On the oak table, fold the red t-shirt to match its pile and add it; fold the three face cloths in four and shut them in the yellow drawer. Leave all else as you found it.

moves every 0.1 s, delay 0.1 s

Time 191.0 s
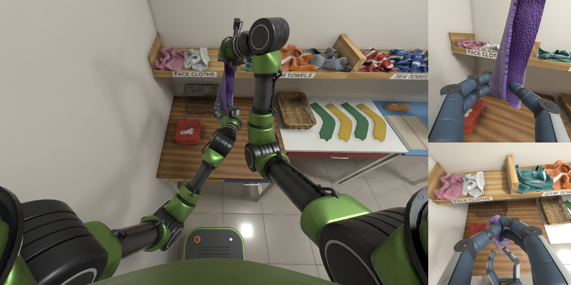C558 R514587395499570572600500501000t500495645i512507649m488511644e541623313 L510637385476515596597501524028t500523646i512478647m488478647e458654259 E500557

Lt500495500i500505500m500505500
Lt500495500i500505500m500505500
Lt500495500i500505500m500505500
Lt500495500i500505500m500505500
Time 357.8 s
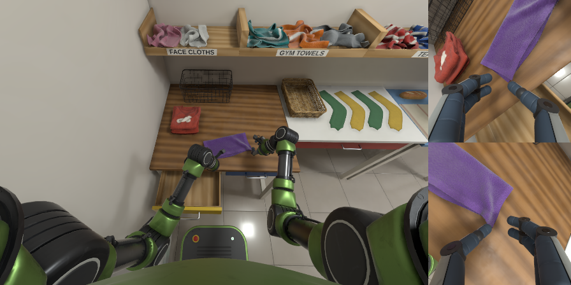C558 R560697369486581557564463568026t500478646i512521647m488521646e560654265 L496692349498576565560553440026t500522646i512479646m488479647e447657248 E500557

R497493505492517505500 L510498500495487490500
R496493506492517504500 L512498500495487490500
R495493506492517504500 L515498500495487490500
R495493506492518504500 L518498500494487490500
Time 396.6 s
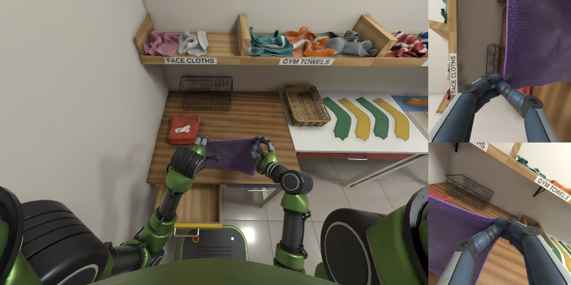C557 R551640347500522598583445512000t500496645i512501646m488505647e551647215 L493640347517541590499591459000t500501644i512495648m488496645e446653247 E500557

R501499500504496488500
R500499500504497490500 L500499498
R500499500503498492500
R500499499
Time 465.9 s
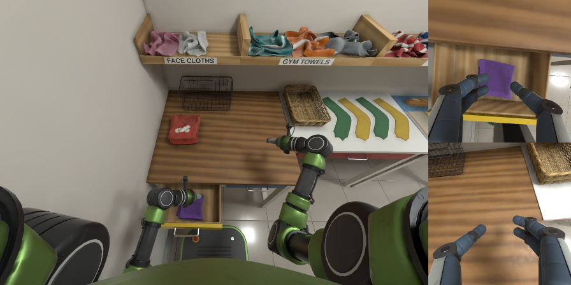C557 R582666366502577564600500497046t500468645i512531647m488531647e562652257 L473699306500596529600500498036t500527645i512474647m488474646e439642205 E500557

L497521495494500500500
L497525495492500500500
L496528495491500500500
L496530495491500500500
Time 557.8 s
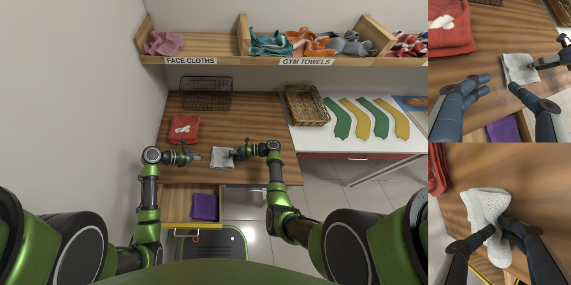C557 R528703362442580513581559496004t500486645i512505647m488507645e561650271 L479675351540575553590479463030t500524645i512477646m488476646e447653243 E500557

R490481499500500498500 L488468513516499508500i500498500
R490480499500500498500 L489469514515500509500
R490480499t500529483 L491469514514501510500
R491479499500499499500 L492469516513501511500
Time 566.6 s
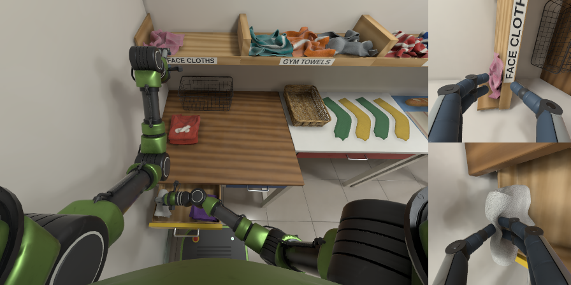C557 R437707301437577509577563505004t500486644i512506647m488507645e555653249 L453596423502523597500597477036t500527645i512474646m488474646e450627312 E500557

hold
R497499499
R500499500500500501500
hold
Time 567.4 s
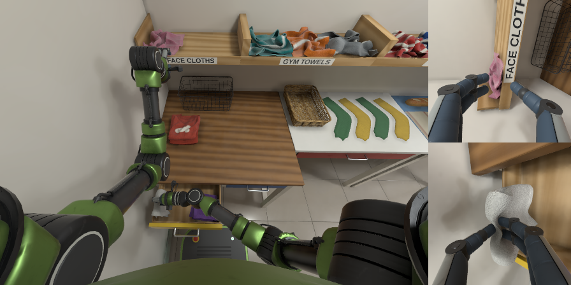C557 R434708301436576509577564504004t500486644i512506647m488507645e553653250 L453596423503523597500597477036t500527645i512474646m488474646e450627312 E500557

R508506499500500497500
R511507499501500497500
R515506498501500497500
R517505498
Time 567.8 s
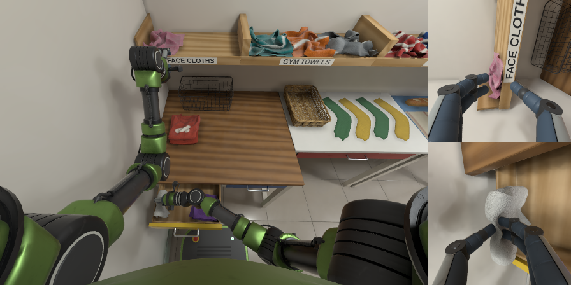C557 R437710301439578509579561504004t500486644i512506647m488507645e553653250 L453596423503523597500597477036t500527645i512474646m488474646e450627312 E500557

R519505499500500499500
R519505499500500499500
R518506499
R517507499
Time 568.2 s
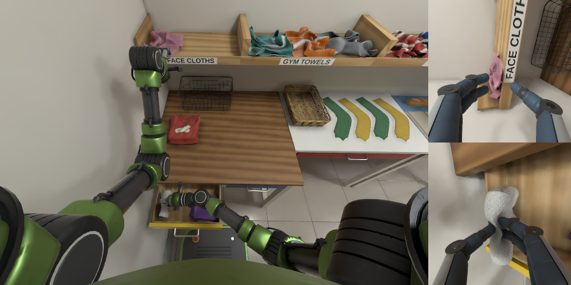C557 R444712301440580509580560504004t500486644i512506647m488507645e557653248 L453596423503523597500597477036t500527645i512474646m488474646e449627312 E500557

R517509498
R516510499
R515512499
R513511499
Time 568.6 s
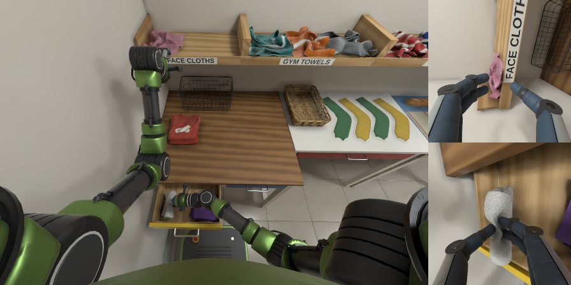C557 R449715301440580509580560504004t500486644i512506647m488507645e560653245 L453596423503523597500597477036t500527645i512474646m488474646e449627312 E500557

R510509499
R507507499
R504504499
hold
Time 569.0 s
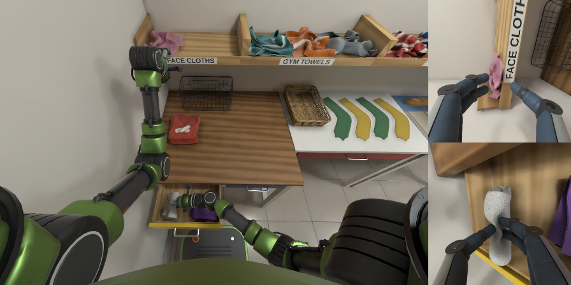C557 R453719301440580509580560504004t500486644i512506647m488507645e561653244 L453596423503523597500597477036t500527645i512474646m488474646e449627312 E500557

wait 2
R502502499
R503504499500500499500
R506507499
R508509499
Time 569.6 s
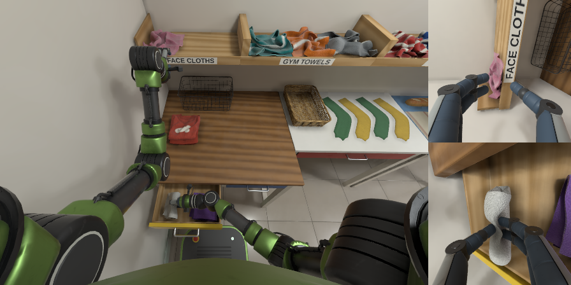C557 R453720301441580509580559504004t500486644i512506647m488507645e561653244 L453596423503523597500597477036t500527645i512474646m488474646e449627312 E500557

R509512499500500499500
R510513499
R510514499500500499500
R511515499
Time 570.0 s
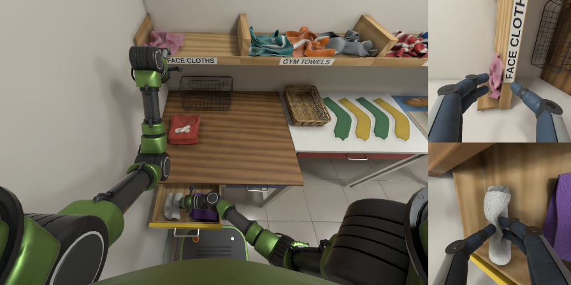C557 R456724301442581509581558504004t500486644i512506647m488507645e561653244 L453596423503523597499597477036t500527645i512474646m488474646e449627312 E500557

R510515499500500499500
R510515499500500498500
R509514499
R509514499500500498500
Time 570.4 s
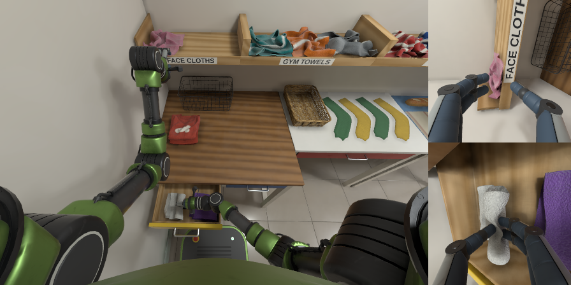C557 R460729301443581509582557504004t500486644i512506647m488507645e561653244 L453596423503523597499597477036t500527645i512474646m488474646e449627312 E500557

R508514499
R507513499501500498500
R505511500
R504508500
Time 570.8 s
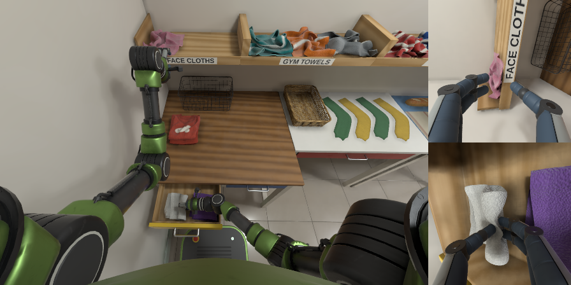C557 R463734301444583509583556504004t500486644i512506647m488508645e561653244 L453596423503523597499597477036t500527645i512474646m488474646e449627312 E500557

R502505500500500499500
hold
R500500499
hold
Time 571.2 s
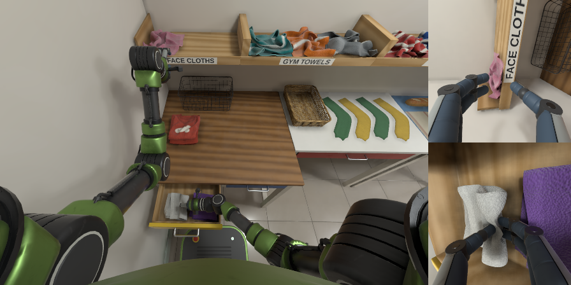C557 R464737301445583510584554504004t500486644i512506647m488508645e560653245 L453596423503523597499597477036t500527645i512474646m488474646e449627312 E500557

hold
R499496499
R498492499
R496487499
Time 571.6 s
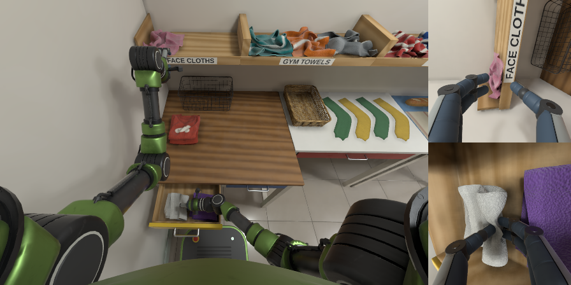C557 R463736301446583510584554504004t500486644i512506647m488508645e560653245 L453596423503523597499597477036t500527645i512474646m488474646e449627312 E500557

R495483500
R494479500
R493477499
R492475499500500500500
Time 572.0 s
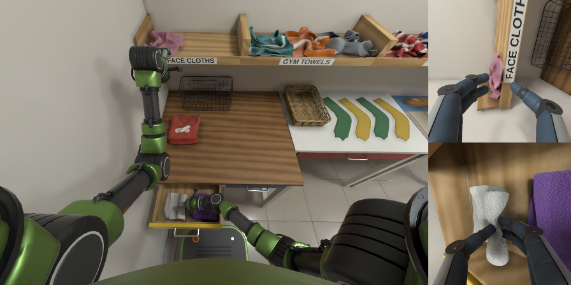C557 R462730301446583510584554504004t500486644i512506647m488508645e562653243 L453596423503523597500597477036t500527645i512474646m488474646e449627312 E500557

R491475499
R490475500500500499500
R490476500
R490475499500500499500
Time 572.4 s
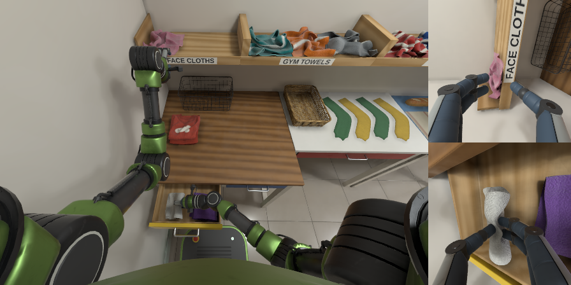C557 R458721301446584510584554503004t500486644i512506647m488508645e563652242 L453596423503523597499597477036t500527645i512474646m488474646e449627312 E500557

R490476499
R491477499500500499500
R492479499
R494482499
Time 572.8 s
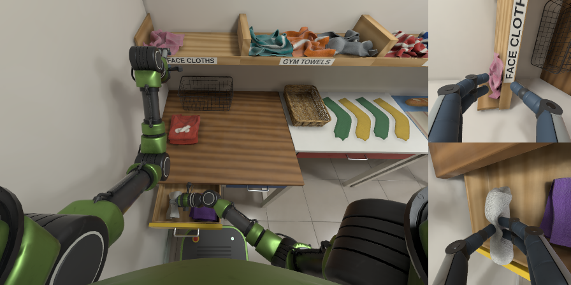C557 R455713301448585509585552503004t500486644i512506647m488508645e563652242 L453596423503523597500597477036t500527645i512474646m488474646e449627312 E500557

R495487500
R497492500
hold
hold
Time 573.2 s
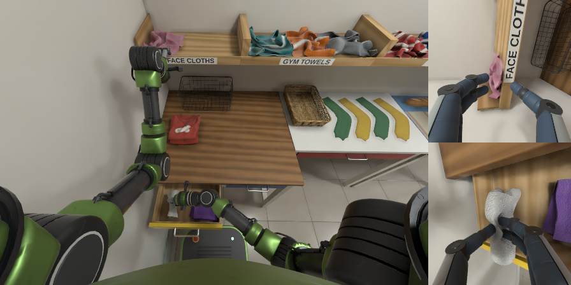C557 R453709301448585509585552503004t500486644i512506647m488508645e563653243 L453596423503523597500597477036t500527645i512474646m488474646e449627312 E500557

hold
hold
hold
hold
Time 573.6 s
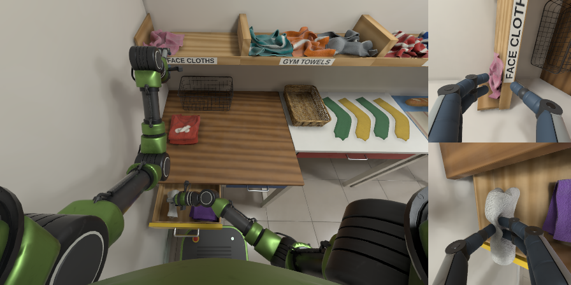C557 R453709301448585509585552503004t500486644i512506647m488508645e563653243 L453596423503523597500597477036t500527645i512474646m488474646e449627312 E500557

hold
hold
R503500499
R506500499
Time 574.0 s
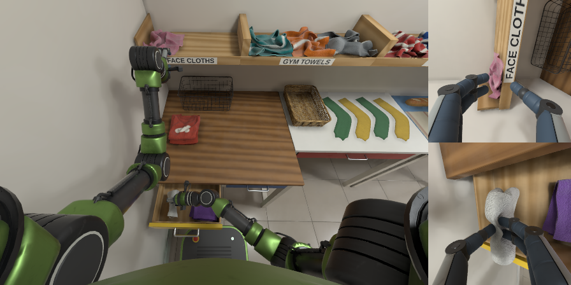C557 R453709301448585509585552503004t500486644i512506647m488508645e563653243 L453596423503523597500597477036t500527645i512474646m488474646e449627312 E500557

R510501499
R512502499
R514504498
R515505498
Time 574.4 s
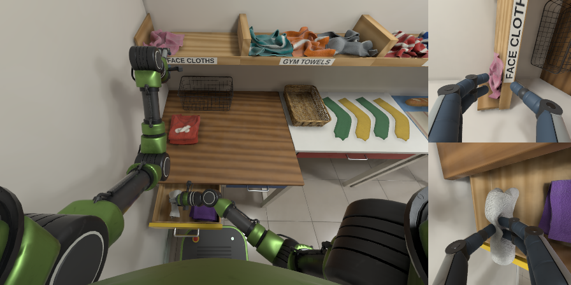C557 R457710301448585509585552503004t500486644i512506647m488508645e564652241 L453596423503523597500597477036t500527645i512474646m488474646e449627312 E500557

R516507499
R516509499
R514511499501500501500
R512511499
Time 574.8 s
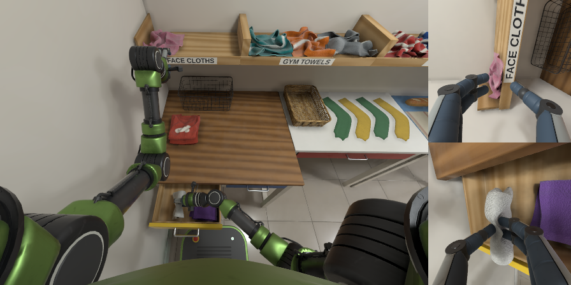C557 R462712301448585509585552503004t500486644i512506647m488508645e566652239 L453596423503523597499597477036t500527645i512474646m488474646e449627312 E500557

R509512499500500501500
R508512499500500501500
R506511499
R504508499500500501500
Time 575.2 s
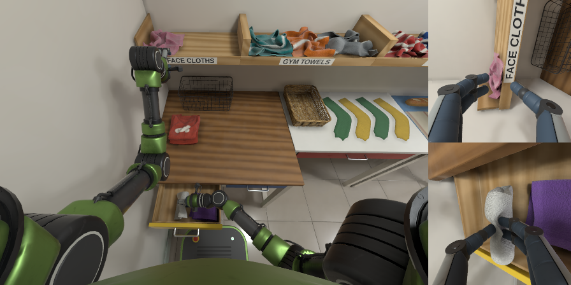C557 R465717301446584510584554503004t500486644i512506647m488508645e567652237 L453596423503523597499597477036t500527645i512474646m488474646e449627312 E500557

R502505499
hold
hold
hold
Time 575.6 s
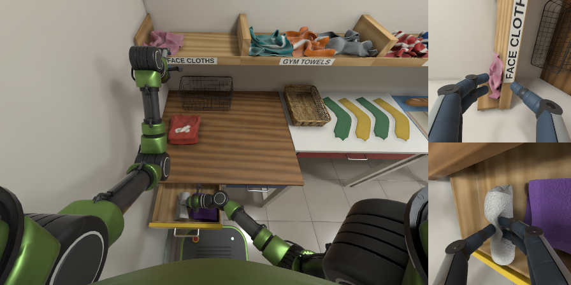C557 R466719301446583510584554503004t500486644i512506647m488508645e567652237 L453596423503523597499597477036t500527645i512474646m488474646e449627312 E500557

R500502499
R499505499500500499500
R499509499500500498500
R497510499500500496500
R494510499500500495500
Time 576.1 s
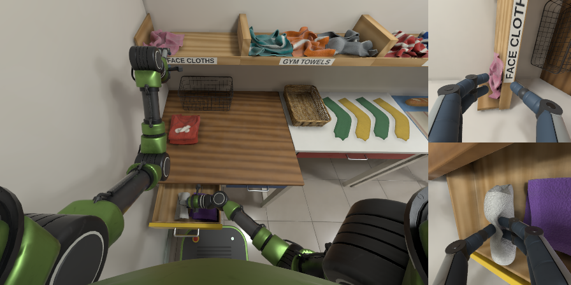C557 R466721301447584510585553503004t500486644i512506647m488508645e567652238 L453596423502523597499597477036t500527645i512474646m488474646e449627312 E500557

R490508500500500494500
R486506500501500493500
R482504499501500493500
R481502500500501494500t500528484
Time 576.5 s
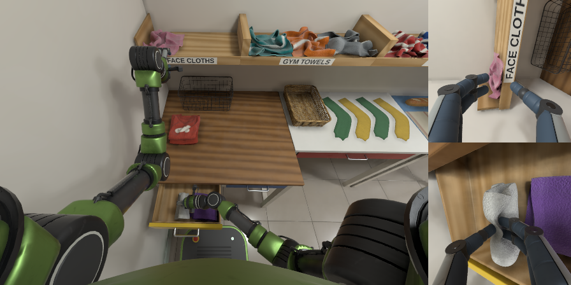C557 R462724301454588510589546503003t500487644i512506647m488508645e564652241 L453596423502523597499597477036t500527645i512474646m488474646e449627312 E500557

R482501500500501495500
R482500499500500496500
R482499499500500496500
R483498499500500497500
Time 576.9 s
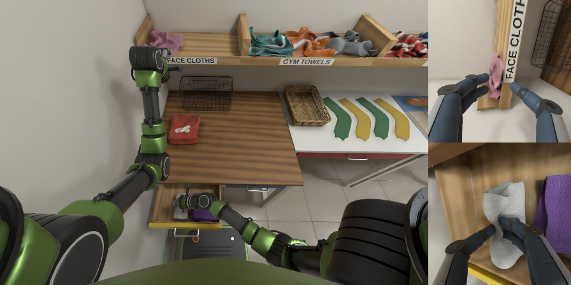C557 R456725301459591510591541502003t500487644i512506647m488508646e560653245 L453596423502523597500597477036t500527645i512474646m488474646e449627312 E500557

R485499499500500497500
R488499500
R491499500500500498500
hold
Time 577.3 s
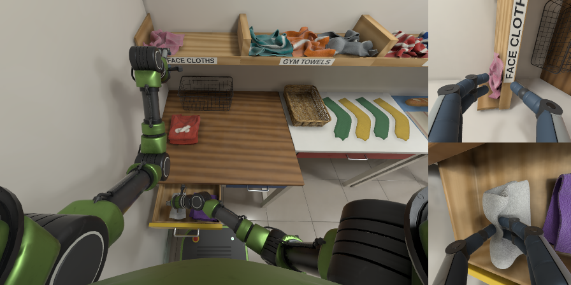C557 R450725301462592510593538502003t500487644i512506647m488508646e556653249 L453596423502523597500597477036t500527645i512474646m488474646e450627312 E500557

hold
R500500499
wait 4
R503499499500500501500
R507498499500500502500
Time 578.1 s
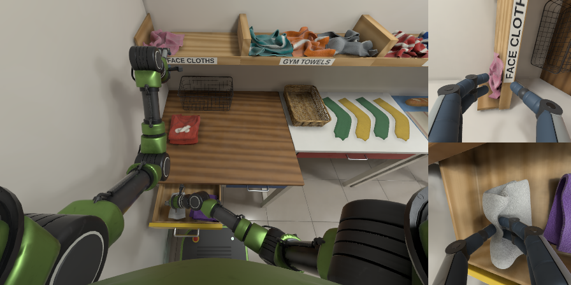C557 R449725301463592510593537502003t500487644i512506647m488508646e554653249 L453596423503523597500597477036t500527645i512474646m488474646e450627312 E500557

R512498499500500504500
R516498499501499505500
R518498499501499506500
R520498499501499506500
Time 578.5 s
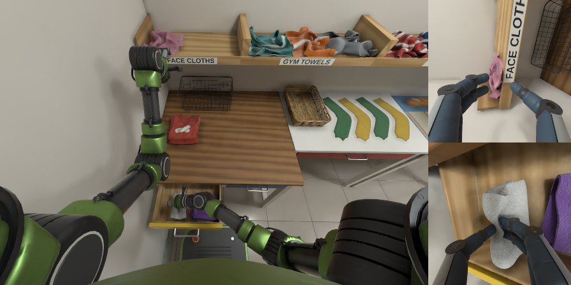C557 R453724301460591510592540502003t500487644i512506647m488508646e557653247 L453596423503523597500597477036t500527645i512474646m488474646e450627312 E500557

R521499499500499507500
R523500499500499508500
R523501499500499508500
R522501499500499508500
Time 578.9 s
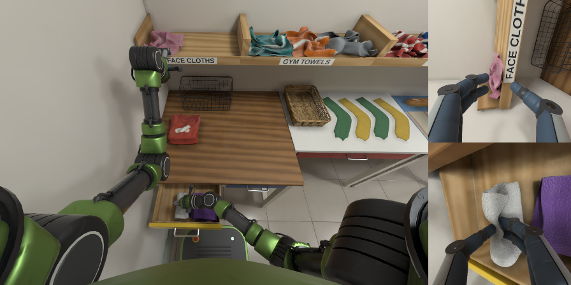C557 R460724301452587510588548503003t500487644i512506647m488508646e563653243 L453596423503523597500597477036t500527645i512474646m488474646e449627312 E500557

R521503499500500507500
R519506499501500507500
R518510498501500506500
R517512499501499506500
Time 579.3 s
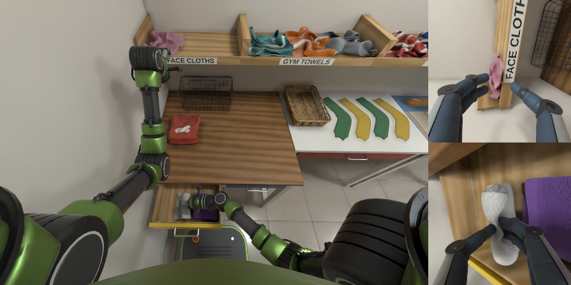C557 R467725301445583509583555504003t500486644i512506647m488508645e566652238 L453596423503523597499597477036t500527645i512474646m488474646e449627312 E500557

R515513499500499504500
R513513499500500503500
R510511499500500502500
R507508499
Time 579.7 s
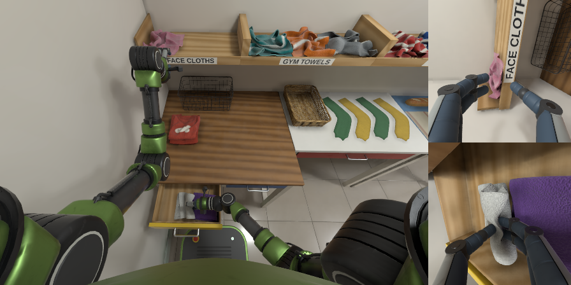C557 R472729301440579509580560504003t500486644i512506647m488508645e565652237 L453596423503523597499597477036t500527645i512474646m488474646e449627312 E500557

R504505499
hold
hold
hold
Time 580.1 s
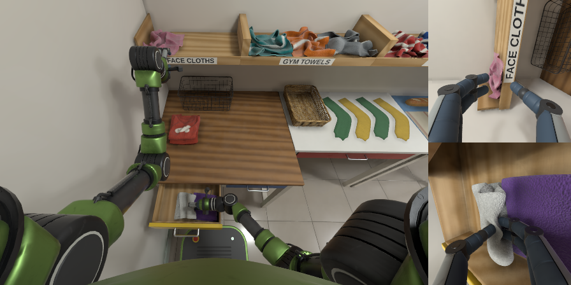C557 R474732300439579509579561504003t500486644i512506647m488508645e565652237 L453596423503523597499597477036t500527645i512474646m488474646e449627312 E500557

hold
R502500500500500501500
R505501500500500503500
R507502499500499503500
R506502499500499503500
R504501499
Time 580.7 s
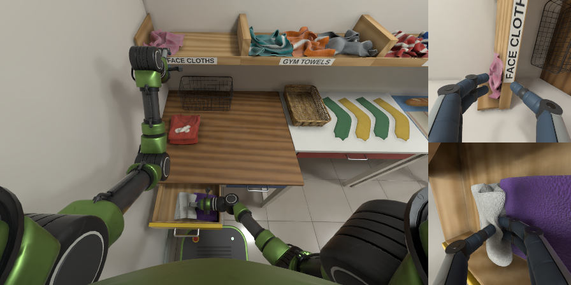C557 R476732300437577509578563504003t500486644i512506647m488508645e565652237 L453596423503523597499597477036t500527645i512474646m488474646e449627312 E500557

hold
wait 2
R500499499i500475486
Rt500519490i500486491m500489494
R501498499t500500499i500506498m500507500
